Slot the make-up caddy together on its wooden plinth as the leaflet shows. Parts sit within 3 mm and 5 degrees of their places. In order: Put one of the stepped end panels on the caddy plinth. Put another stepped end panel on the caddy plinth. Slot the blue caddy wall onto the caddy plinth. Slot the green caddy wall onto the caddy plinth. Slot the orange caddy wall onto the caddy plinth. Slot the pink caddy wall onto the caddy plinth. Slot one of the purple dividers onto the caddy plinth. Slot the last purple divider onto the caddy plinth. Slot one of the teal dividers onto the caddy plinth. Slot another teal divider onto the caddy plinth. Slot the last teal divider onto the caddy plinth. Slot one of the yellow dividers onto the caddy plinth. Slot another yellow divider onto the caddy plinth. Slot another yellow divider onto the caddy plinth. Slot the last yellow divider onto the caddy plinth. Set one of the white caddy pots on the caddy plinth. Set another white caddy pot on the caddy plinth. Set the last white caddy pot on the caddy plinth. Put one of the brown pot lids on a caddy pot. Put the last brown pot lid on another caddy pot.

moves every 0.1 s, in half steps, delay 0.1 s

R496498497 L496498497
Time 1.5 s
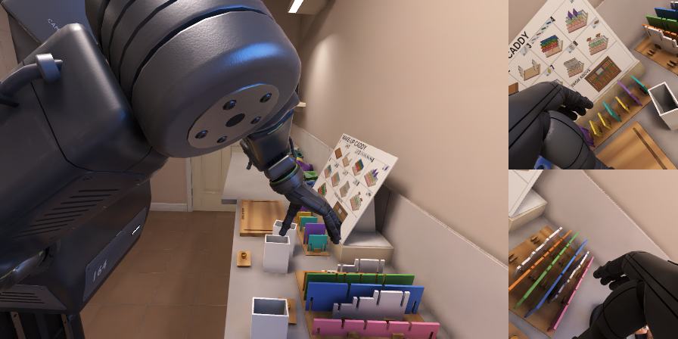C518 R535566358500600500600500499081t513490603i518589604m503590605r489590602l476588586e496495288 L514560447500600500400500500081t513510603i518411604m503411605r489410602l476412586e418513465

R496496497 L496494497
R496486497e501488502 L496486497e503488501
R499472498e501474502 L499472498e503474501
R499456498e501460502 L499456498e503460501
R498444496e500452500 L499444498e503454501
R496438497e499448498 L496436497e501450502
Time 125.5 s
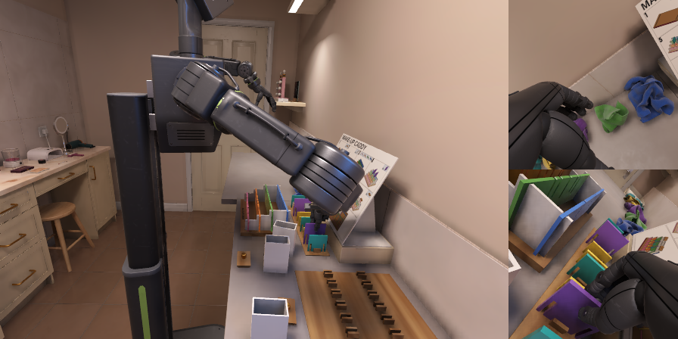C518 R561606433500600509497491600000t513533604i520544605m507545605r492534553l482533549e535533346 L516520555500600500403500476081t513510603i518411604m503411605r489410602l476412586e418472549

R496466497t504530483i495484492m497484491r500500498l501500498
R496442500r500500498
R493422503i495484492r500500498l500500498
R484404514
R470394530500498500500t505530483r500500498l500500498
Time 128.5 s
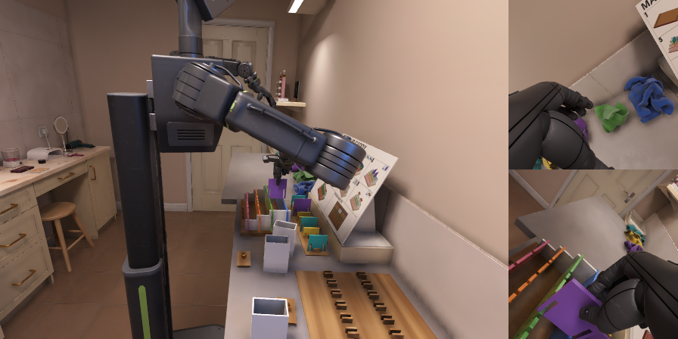C518 R529581468500599512491488599000t512533604i519545605m504545605r491535547l482535543e545531367 L516520555500600500403500476081t513510603i518411604m503411605r489410602l476412586e418472549

R499512498
R499512498
R499514498t504530484
R498514496
R496514497
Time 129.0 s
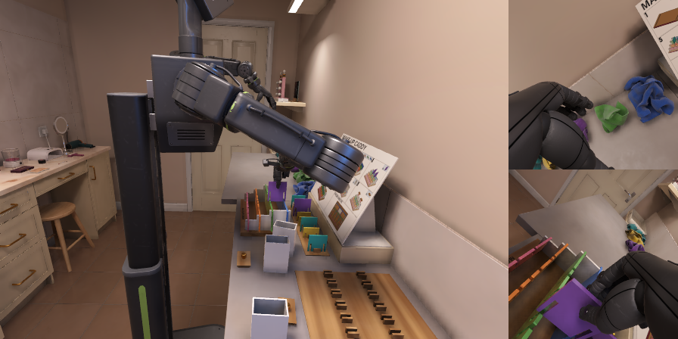C518 R530584468500599512491488599000t512533604i519545605m504544605r491535547l482535543e545533367 L516520555500600500403500476081t513510603i518411604m503411605r489410602l476412586e418472549

R498514496
R498516496
R499516498
R499518498
R499518498
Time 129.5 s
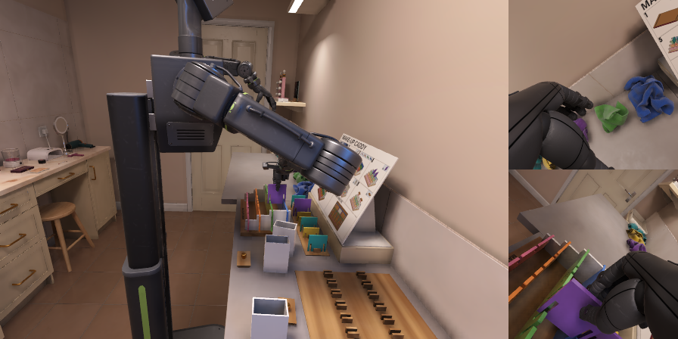C518 R529586468500599512491488599000t512533604i519545605m504544605r491535547l482535543e544534367 L516520555500600500403500476081t513510603i518411604m503411605r489410602l476412586e418472549

R498518496
R500518496
R500518496
R501518497
R501518497
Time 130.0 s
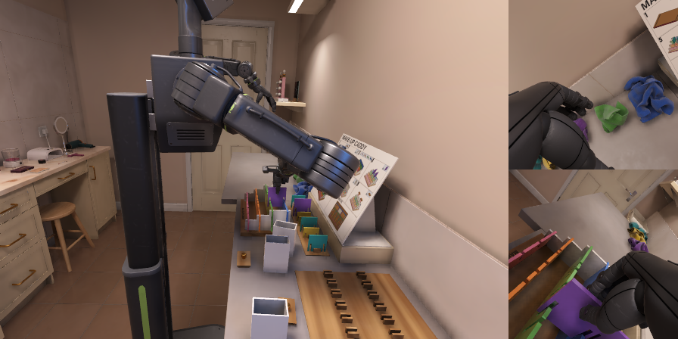C518 R530590468500599512491488599000t512533604i519545605m504544605r491535547l482535543e543535367 L516520555500600500403500476081t513510603i518411604m503411605r489410602l476412586e418472549

R501516497
R501516497
R501516497
R501516497
R501516497
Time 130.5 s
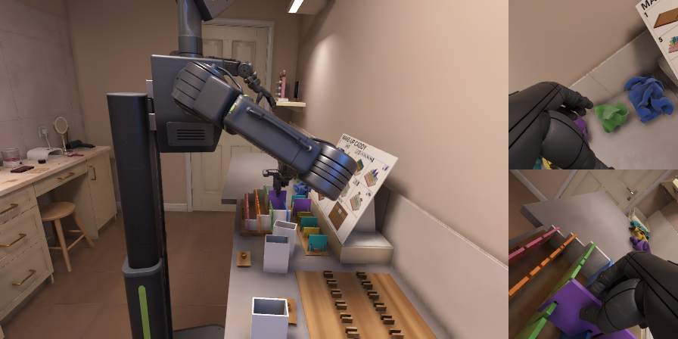C518 R530593468500599512491488599000t512533604i519545605m504544605r491535547l482535543e543537368 L516520555500600500403500476081t513510603i518411604m503411605r489410602l476412586e418472549

R499516498
R498516496
R498516496
R499516498
R499518498
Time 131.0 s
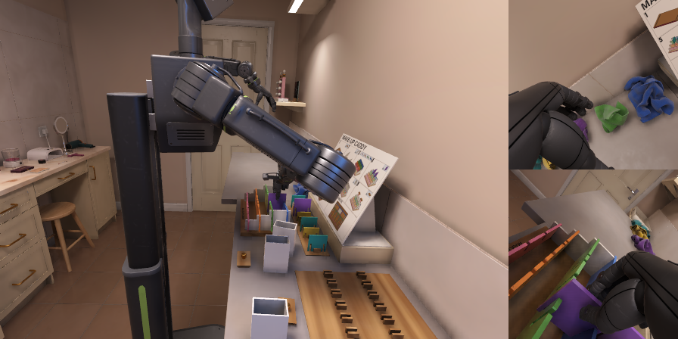C518 R530596468500599512491488599000t512533604i519545605m504544605r491535547l482535543e542538368 L516520555500600500403500476081t513510603i518411604m503411605r489410602l476412586e418472549

R499516498
R498516496
R498516496
R499516498
R499516498
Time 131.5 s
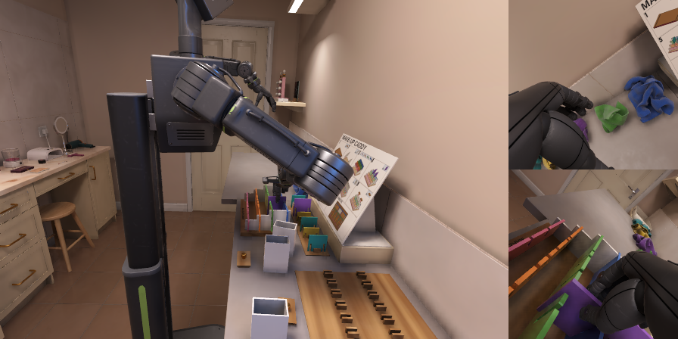C518 R530599468500599512491488599000t512533604i519545605m504544605r491535547l482535543e541540368 L516520555500600500403500476081t513510603i518411604m503411605r489410602l476412586e418472549

R499516498
R498516496
R498516496
R499516498
R499514498
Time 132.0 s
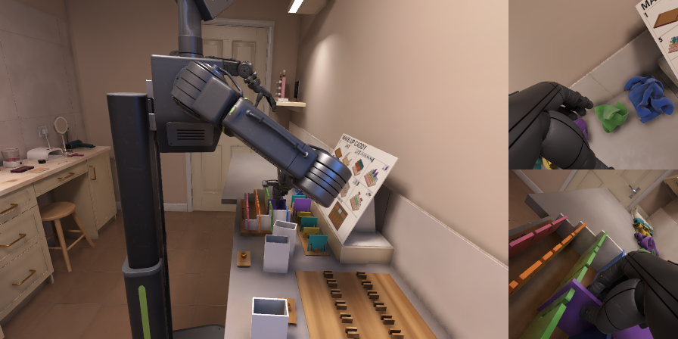C518 R530602468500599512491488599000t512533604i519545605m504544605r491535547l482535543e540541369 L516520555500600500403500476081t513510603i518411604m503411605r489410602l476412586e418472549

hold
Rt503529484i497483492
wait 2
R498500496t501516494i498491497m500492496
Rt499500500i499500500m500499500
Rt500499500i499501500m500501500
Rt500499499i499502499m500501499
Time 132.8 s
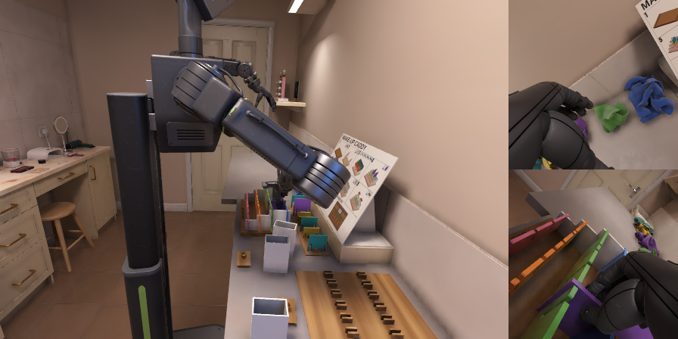C518 R530603468500599512491488599001t512532604i520545606m504545605r491535547l482535543e540542369 L516520555500600500403500476081t513510603i518411604m503411605r489410602l476412586e418472549

R498500496t500499499i500502499m500502499
R499496498t500498500i500503500m500503500
R499484498t500495500i500505500m500506500r500500502l500500502e507488501
R499468498t501496501i500504500r500499503l500499503e512480501
R507452501m501503500r501498504l500499505
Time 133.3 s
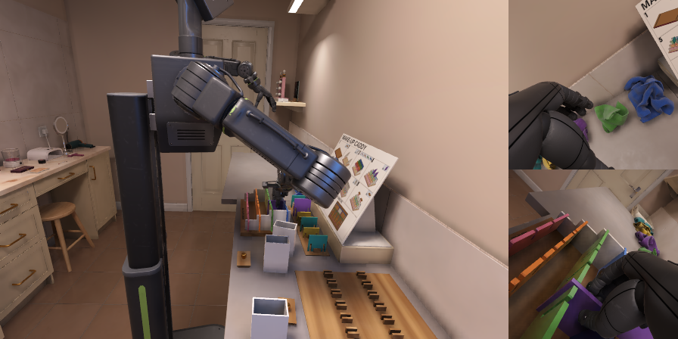C518 R530602468500599512491488599010t512528604i519550605m504551605r491535548l482535544e541540369 L516520555500600500403500476081t513510603i518411604m503411605r489410602l476412586e418472549

R519442509500502500500i501501500r500499505
R546452523498504501500
R574470536r500501503l500500501
R594494546496504502500r500500502l501500501
R603508551496504502500
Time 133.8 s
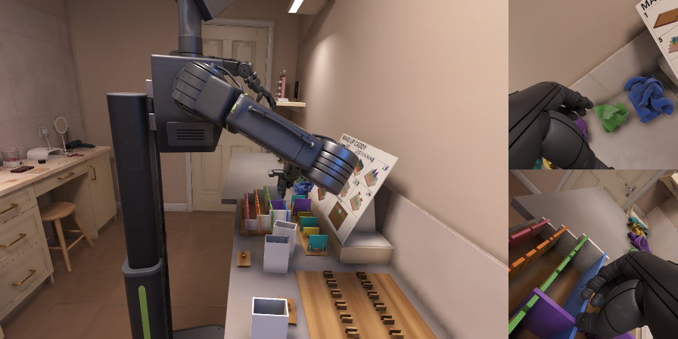C518 R537593471500599511492489599014t513526605i520552605m505552605r491534554l481534548e545534372 L516520555500600500403500476081t513510603i518411604m503411605r489410602l476412586e418472549

R595520548498506501500
R583526541l500500501
R557528528499504498500
R536526516l500499501
R517518508
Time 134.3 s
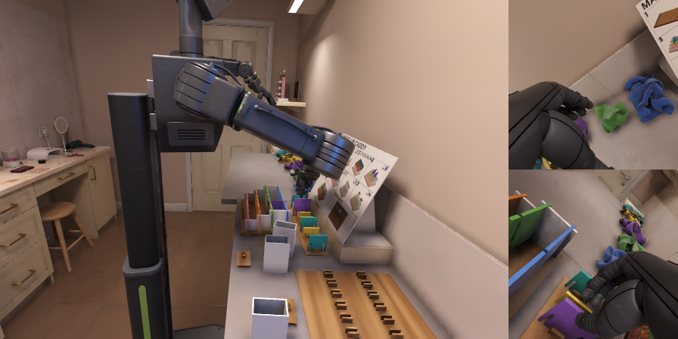C518 R556597482499600509495491599014t513526605i520552605m505552605r492534555l482534550e547532385 L516520555500600500403500476081t513510603i518411604m503411605r489410602l476412586e418472549

R507508501
hold
hold
hold
hold
R497514499
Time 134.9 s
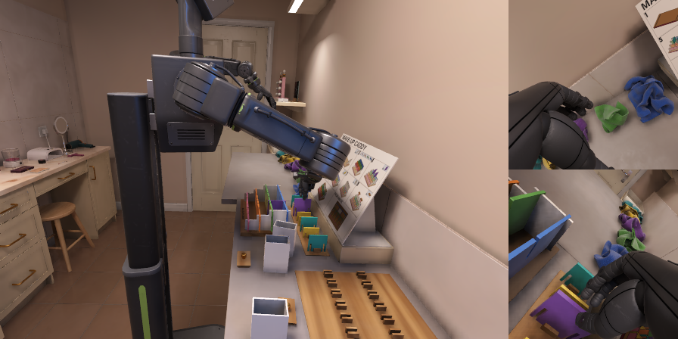C518 R559600483500600509496491600014t513526605i520552605m505552605r492534555l482533550e546533387 L516520555500600500403500476081t513510603i518411604m503411605r489410602l476412586e418472549

R497528499500502500500
R497534499
R497532499t500503500i500497500m500498500
R499522498t500505500i500495500m500496500
R498512496t500505500i500495500m500495500
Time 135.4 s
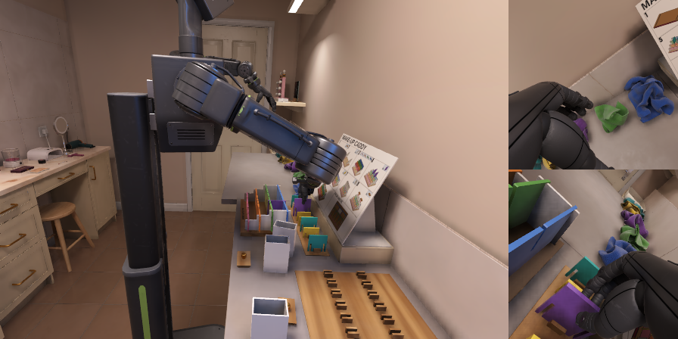C518 R559605483500600509496491600011t513527605i520551605m505551605r492534555l482533550e544536389 L516520555500600500403500476081t513510603i518411604m503411605r489410602l476412586e418472549

R498504496t500505500i500495500m500495500
Rt500505500i500495500m500495500
Rt500501500i500495500m500495500
Rt501508497i499496498m500497498
Rt502521491i497491495m499493495r500500498l500500498
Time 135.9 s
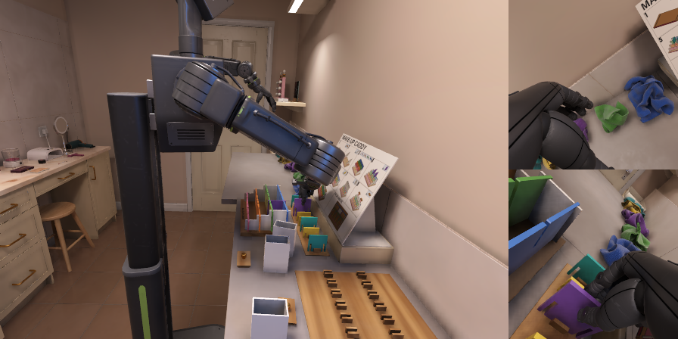C518 R559606483500600509497491600002t513531605i521545606m506545605r492534555l482533550e544537389 L516520555500600500403500476081t513510603i518411604m503411605r489410602l476412586e418472549

R499498498t504532483i496487493m499488492l501500498
R499484498t505532481i496485492m499486491r500500497
R499466498t505531482i496484492l501501498e512480497
R496444497m502486492r500500498e519464489
R494426496t505530483i497483491r500500498l500500498
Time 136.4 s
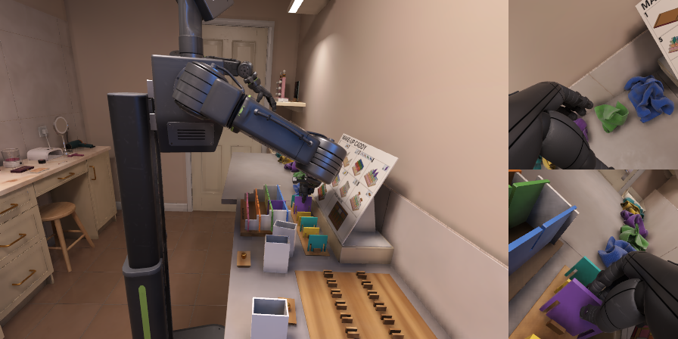C518 R559602483500600509497491600000t512534604i519546605m504545604r492534552l482533547e545535388 L516520555500600500403500476081t513510603i518411604m503411605r489410602l476412586e418472549

R487406500r500500498l500500498
R476390500
R453388504500498500500i497483492r500500498l500501498
R431398508
R407422513e511464504
